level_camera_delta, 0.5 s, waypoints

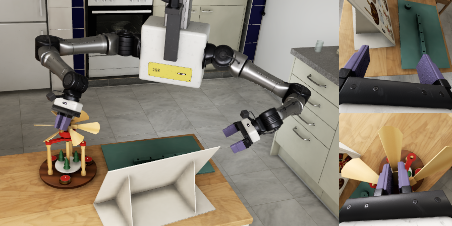R -333 865 1352, -23 82 -52, -92 -1 39, 13. L 316 889 1377, -83 55 -12, -17 -4 98, 94. Base. Camera 1101, 4 50 87, 100 -9 0

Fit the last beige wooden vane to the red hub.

R500477499500500500503 L500500500 B500500500
